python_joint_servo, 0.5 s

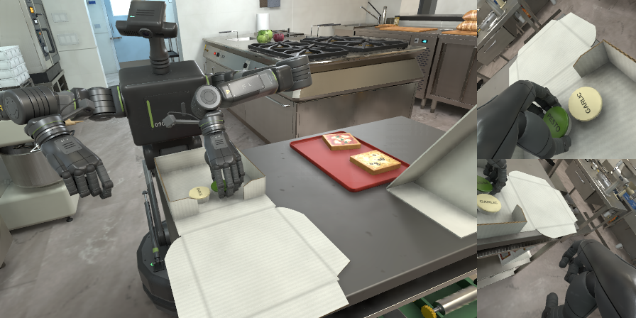R joints 131 57 -105 101 100 -56 7, 571 -223 940, 7 1 -100, 80 60 6, 27, tips 16 18 106, 16 76 107, 6 44 74, -10 40 66, -22 39 60. L joints 119 28 -98 110 66 -81 87, 540 52 870, 0 0 -100, -100 -3 0, 42, tips 15 -18 124, 21 -74 126, 4 -75 126, -12 -68 122, -28 -70 109. Torso joints 145. Base. Camera 1168 -99 1279, -85 28 -46, 34 94 -6
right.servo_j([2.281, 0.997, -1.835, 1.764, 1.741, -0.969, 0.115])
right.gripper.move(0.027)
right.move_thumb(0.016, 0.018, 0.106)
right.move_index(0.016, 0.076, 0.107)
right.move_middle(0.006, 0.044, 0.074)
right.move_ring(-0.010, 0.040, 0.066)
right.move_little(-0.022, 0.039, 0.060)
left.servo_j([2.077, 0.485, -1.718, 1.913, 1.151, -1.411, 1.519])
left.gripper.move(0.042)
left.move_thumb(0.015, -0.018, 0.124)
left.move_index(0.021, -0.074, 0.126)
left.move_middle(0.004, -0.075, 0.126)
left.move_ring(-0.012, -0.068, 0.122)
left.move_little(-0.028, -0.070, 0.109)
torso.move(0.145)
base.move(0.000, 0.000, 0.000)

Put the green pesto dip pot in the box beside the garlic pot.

right.gripper.move(0.028)
right.move_thumb(0.017, 0.017, 0.106)
right.move_middle(0.006, 0.044, 0.075)
right.move_little(-0.021, 0.039, 0.060)
left.servo_j([2.078, 0.485, -1.718, 1.912, 1.151, -1.411, 1.517])
left.gripper.move(0.056)
left.move_thumb(0.015, -0.009, 0.124)
left.move_index(0.021, -0.083, 0.126)
left.move_middle(0.004, -0.085, 0.126)
left.move_ring(-0.012, -0.081, 0.122)
left.move_little(-0.028, -0.084, 0.109)
